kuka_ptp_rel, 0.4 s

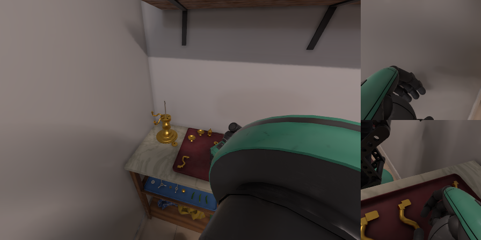R joints -37 46 37 89 93 -93 -89, 189 -490 30, -19 9 -98, 43 90 0, 10, tips 17 29 106, 18 65 108, 6 43 74, -10 40 66, -21 39 59. L joints -41 12 0 132 3 -55 6, 268 230 -13, -3 4 -100, -100 5 3, 39, tips 15 -20 124, 21 -74 125, 4 -74 126, -12 -75 122, -28 -76 109. Torso joints 376. Base. Head -46 34. Camera 71 -64 602, 57 -59 -57, -72 -70 1

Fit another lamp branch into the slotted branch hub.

R: PTP_REL {A1 0.00, A2 -1.98, A3 -2.20, A4 -0.75, A5 -1.61, A6 2.15, A7 -1.98}
L: PTP_REL {A1 0.09, A2 -0.01, A3 -0.04, A4 -0.04, A5 -0.03, A6 -0.07, A7 0.00}
